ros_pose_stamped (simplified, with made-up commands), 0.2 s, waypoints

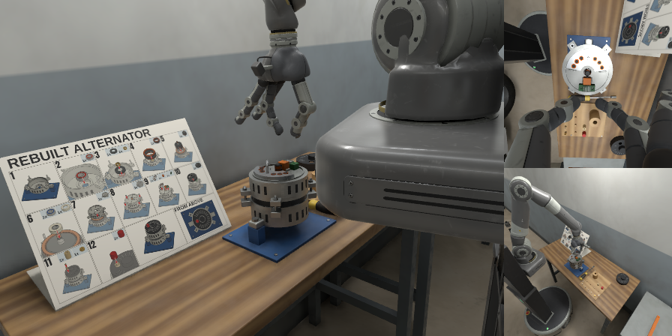R 376 -260 242, 0 0 -100, 97 -26 0, 26, tips 0 -26 176, 30 123 159, 0 23 178, -30 123 159. Base. Camera 21 530 433, 47 -82 -31, -88 -48 -7
pose: {position: {x: 0.3763, y: -0.2599, z: 0.2418}, orientation: {x: 0.794, y: 0.608, z: 0.001, w: 0.001}}
gripper: {position: 0.0258}
thumb: {thumb_x: 0.0000, thumb_y: -0.0259, thumb_z: 0.1758}
index: {index_x: 0.0303, index_y: 0.1228, index_z: 0.1587}
middle: {middle_x: 0.0000, middle_y: 0.0232, middle_z: 0.1781}
ring: {ring_x: -0.0303, ring_y: 0.1228, ring_z: 0.1587}
base: {forward: 0.0000, left: 0.0000, turn_left: 0.000}

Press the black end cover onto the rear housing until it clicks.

pose: {position: {x: 0.3764, y: -0.2599, z: 0.2436}, orientation: {x: 0.794, y: 0.608, z: 0.001, w: -0.001}}
gripper: {position: 0.0260}
thumb: {thumb_x: 0.0000, thumb_y: -0.0260, thumb_z: 0.1760}
index: {index_x: 0.0303, index_y: 0.1247, index_z: 0.1571}
middle: {middle_x: 0.0000, middle_y: 0.0238, middle_z: 0.1782}
ring: {ring_x: -0.0303, ring_y: 0.1247, ring_z: 0.1571}
base: {forward: 0.0000, left: -0.0002, turn_left: 0.000}
